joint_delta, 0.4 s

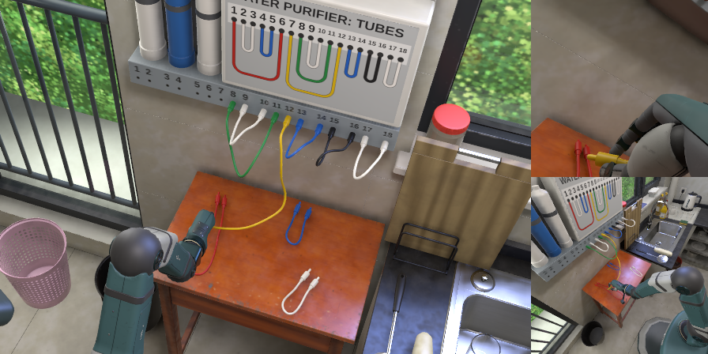R joints -5 26 131 -47 15, 618 75 102, 53 20 -82, 85 -13 51, 1, tips 16 35 124, 16 58 125, 7 45 63. Torso joints 513. Base. Camera -333 -455 1649, 59 22 -78, 40 -91 4

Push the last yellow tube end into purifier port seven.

R429597470156628499t503523490i505476489m500500500 B500500500
